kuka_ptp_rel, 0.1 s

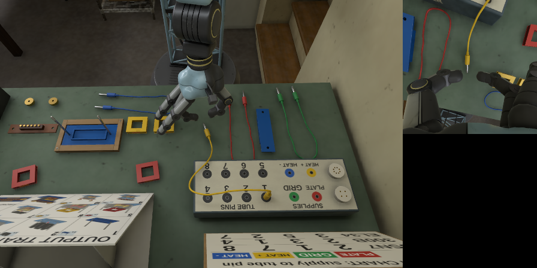R joints -15 54 -5 105 30 9 53, 742 143 69, 22 6 -97, 36 -93 3, 28, tips 0 -27 158, 30 125 157, 0 24 160, -30 125 157. Torso joints 702. Camera 1130 192 678, -48 -7 -88, -12 99 -2

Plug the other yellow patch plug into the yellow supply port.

PTP_REL {A1 -2.26, A2 1.43, A3 -2.46, A4 -3.26, A5 -3.86, A6 5.41, A7 5.26}
GRIP(27.8)
